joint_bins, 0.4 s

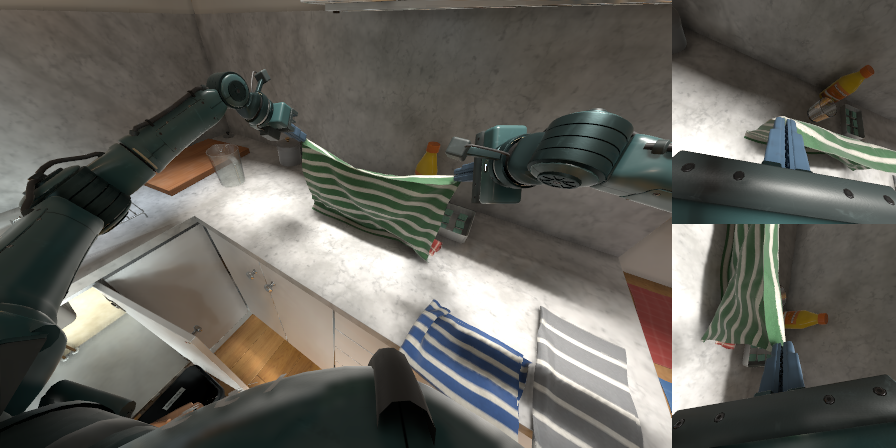R joints 95 50 -84 120 51 -69 -25, 546 -144 1209, 79 17 -59, 58 12 81, 1. L joints 80 43 -60 71 83 -59 8, 692 240 1199, 65 -42 -63, -35 -91 23, 2. Torso joints 497. Base. Head 12 42. Camera 111 17 1431, 73 15 -67, 21 -98 0

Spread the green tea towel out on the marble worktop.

120 127 124 147 115 118 146 0 113 145 131 151 133 131 139 0 128 128 128 128 128 128
